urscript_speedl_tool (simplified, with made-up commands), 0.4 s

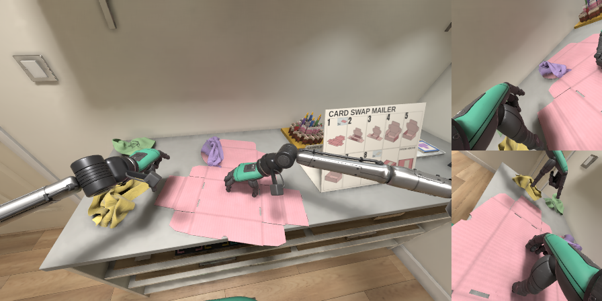R 64 473 319, -1 100 2, -97 -1 25, 78, tips 15 0 125, 21 93 125, 4 94 126, -12 94 122, -27 95 107. L -212 392 338, 4 96 27, -15 27 -95, 72, tips 15 12 123, 15 -106 124, 6 -43 74, -10 -40 66, -21 -39 60. Base. Head -6 33. Camera 490, 1 66 75, 100 -1 0

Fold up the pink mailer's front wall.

right: speedl(in_tool([-0.053, 0.080, 0.000, 0.00, -0.01, -0.15]), a=5)
right: rq_move(51)
right: set_thumb([0.000, 0.000, 0.000])
right: set_index([0.000, 0.000, 0.000])
right: set_middle([0.000, 0.000, 0.000])
right: set_ring([0.000, 0.000, 0.000])
right: set_little([0.000, 0.000, 0.000])
left: speedl(in_tool([0.001, 0.000, -0.001, 0.00, 0.00, 0.00]), a=5)
left: rq_move(65)
left: set_thumb([0.000, 0.000, 0.000])
left: set_index([0.000, 0.000, 0.000])
left: set_middle([0.000, 0.000, 0.000])
left: set_ring([0.000, 0.000, 0.000])
left: set_little([0.000, 0.000, 0.000])
set_base([-0.061, 0.018, -0.150])
set_head([0.00, 0.00])
